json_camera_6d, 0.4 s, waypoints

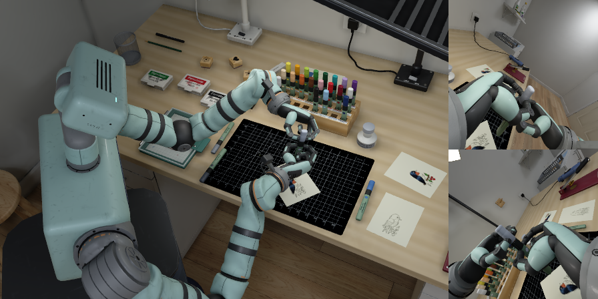R 196 -14 1304, 11 -76 64, 98 19 6, 4, tips 14 27 90, 17 50 91, 5 38 53. L 197 -20 1269, -1 89 -46, -100 -4 -7, 4, tips 15 -27 90, 15 -50 91, 5 -38 52. Camera 1195, -10 -65 -75
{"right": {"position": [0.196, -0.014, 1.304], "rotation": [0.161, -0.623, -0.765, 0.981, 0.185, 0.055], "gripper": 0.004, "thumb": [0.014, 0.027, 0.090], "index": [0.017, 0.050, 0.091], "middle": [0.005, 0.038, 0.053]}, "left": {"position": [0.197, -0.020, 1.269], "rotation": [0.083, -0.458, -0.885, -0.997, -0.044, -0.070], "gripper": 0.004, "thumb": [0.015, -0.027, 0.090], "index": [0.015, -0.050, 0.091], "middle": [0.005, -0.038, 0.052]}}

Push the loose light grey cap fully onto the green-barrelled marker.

{"right": {"position": [0.196, -0.014, 1.303], "rotation": [0.161, -0.624, -0.765, 0.981, 0.185, 0.055], "gripper": 0.000, "thumb": [0.017, 0.041, 0.083], "index": [0.018, 0.036, 0.083], "middle": [0.005, 0.038, 0.053]}, "left": {"position": [0.197, -0.017, 1.273], "rotation": [0.083, -0.458, -0.885, -0.996, -0.044, -0.071], "gripper": 0.000, "thumb": [0.016, -0.041, 0.083], "index": [0.018, -0.037, 0.084], "middle": [0.005, -0.038, 0.052]}}
